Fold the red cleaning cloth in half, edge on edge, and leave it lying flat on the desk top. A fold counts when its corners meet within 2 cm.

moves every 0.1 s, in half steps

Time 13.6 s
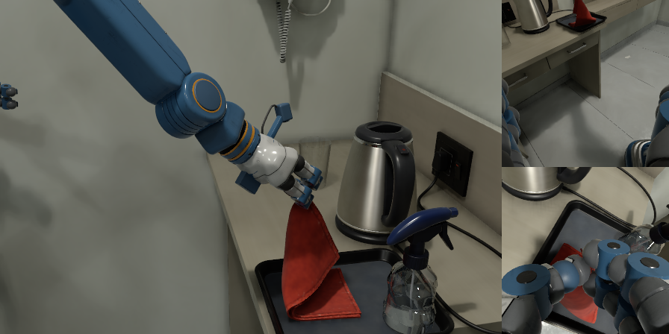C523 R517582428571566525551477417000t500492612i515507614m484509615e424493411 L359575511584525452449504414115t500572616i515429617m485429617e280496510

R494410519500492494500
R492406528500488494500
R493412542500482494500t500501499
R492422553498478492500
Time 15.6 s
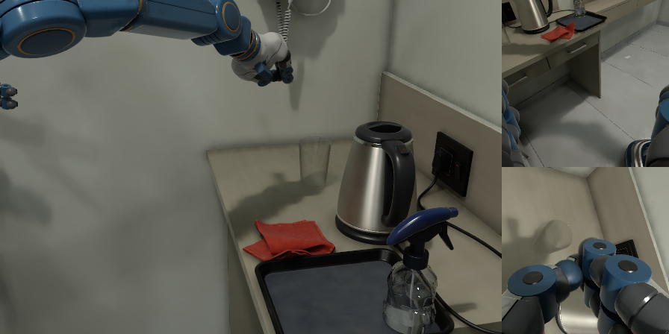C523 R513557503554553566579441483000t500494614i516504617m485505618e436516408 L359574511584525452449504414115t500572616i515429617m485429617e280496510

R499498498t500499501m500501500
Rt500499501
Rm500501500
Rt500501500
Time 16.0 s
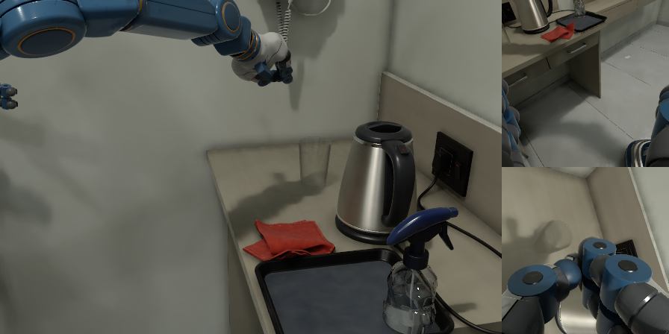C523 R513557503554553566579441483000t500492616i516504618m484505618e436516408 L359575511584525452449504414115t500572616i515429617m485429617e280496510

Rt500501500
hold
Ri499502501
hold
Rt500499500m501502501
Rt500499500
Rt500499500
Rt500501500
Rt500501500
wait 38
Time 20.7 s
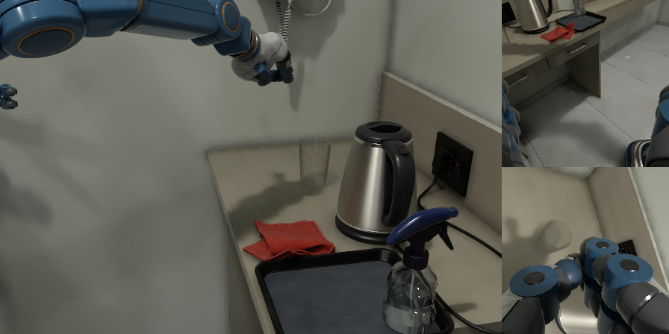C523 R513557503554553566579441483000t500492616i516505618m484506619e436516408 L359575511584525452449504414115t500572616i515429617m485429617e280496510

R496514489502508506500t500499501i499502501
R492528475504518511500t500490502i499510503m501509503
R489536468505524515500t500477503i499524503m501523503
R488540464504526520500t500470500i499530500m500530500
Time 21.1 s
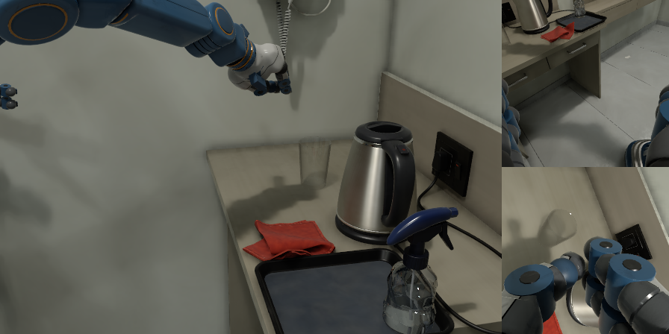C523 R512562499557555561580447473003t500485618i515511621m485510621e434510408 L359574511584525452449504414115t500572616i515429617m485429617e280496510

R490542461506526519500m500526498
R490542461506526517500
R488542464506528517500t500492498i500513497m500513497
R486544464508528518500i500507498m500507498
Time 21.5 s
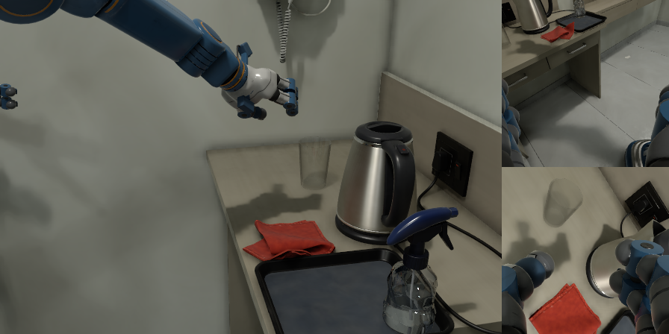C523 R509572491560561551579460454049t500462617i515534619m485534619e432505409 L359574511584525452449504414115t500572616i515429617m485429617e280496510

R488542464508528518500
R490542461507528516500
R487542466507528516500
R489544466507528516500
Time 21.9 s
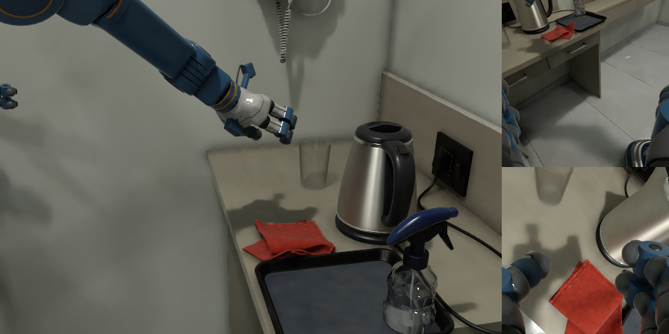C523 R507581483562566542572473436055t500460616i515538618m485537617e433506407 L359574511584525452449504414115t500572616i515429617m485429617e280496510

R488544464507528515500
R488542464507528515500
R491536467508526512500
R491534471508524510500
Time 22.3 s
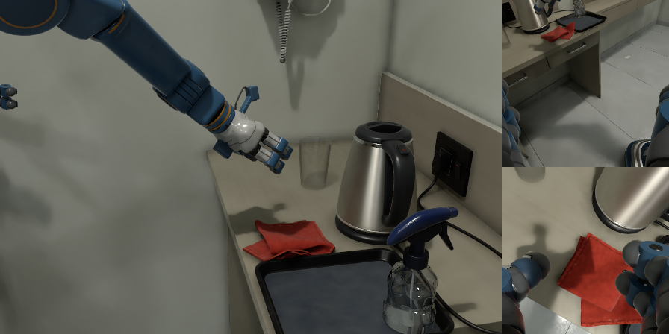C523 R505591475563570533559485421055t500460616i515538618m485538617e434508405 L359574511584525452449504414115t500572616i515429617m485429617e280496510

R492530475506520511500
R494522481504514507500
R496510489501508504500
hold
